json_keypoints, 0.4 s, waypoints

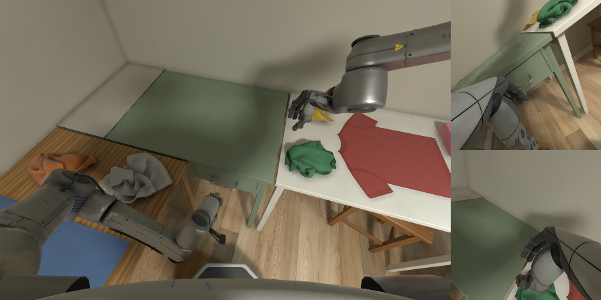R 572 -221 1063, 2 26 -97, 100 -8 0, 34, tips 14 25 134, 25 76 135, 7 76 135, -11 76 132. L 386 40 727, 6 -2 -100, -96 29 -6, 79, tips 11 -3 134, 25 -98 136, 7 -99 135, -11 -99 132. Base. Head 0 53. Camera 129 -1 1505, 59 0 -80, 0 -100 0
{"right": {"points": [569.3, -252.0, 1179.3, 544.8, -218.6, 1063.5, 598.9, -223.2, 1063.4], "thumb": [14.5, 25.5, 133.9], "index": [25.1, 75.6, 134.9], "middle": [7.0, 76.3, 135.0], "ring": [-11.3, 76.4, 131.5]}, "left": {"points": [378.8, 42.9, 846.7, 338.1, 54.7, 723.9, 433.0, 26.3, 729.9], "thumb": [10.8, -3.1, 133.5], "index": [24.7, -98.4, 135.8], "middle": [6.8, -98.5, 134.9], "ring": [-11.4, -99.0, 131.7]}, "base": [0.0, 0.0, 0.000], "head": [0.000, 0.930]}

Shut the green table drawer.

{"right": {"points": [569.1, -252.0, 1179.5, 544.6, -218.5, 1063.7, 598.8, -223.1, 1063.7], "thumb": [14.1, 25.6, 133.8], "index": [24.7, 76.4, 134.6], "middle": [7.0, 76.7, 135.7], "ring": [-11.3, 75.7, 131.7]}, "left": {"points": [358.5, 46.3, 890.6, 311.8, 59.8, 770.2, 406.8, 31.5, 771.0], "thumb": [10.7, -3.4, 133.5], "index": [24.7, -98.6, 135.7], "middle": [6.9, -98.4, 134.9], "ring": [-11.3, -99.2, 131.7]}, "base": [0.0, 0.1, 0.000], "head": [0.001, 0.931]}
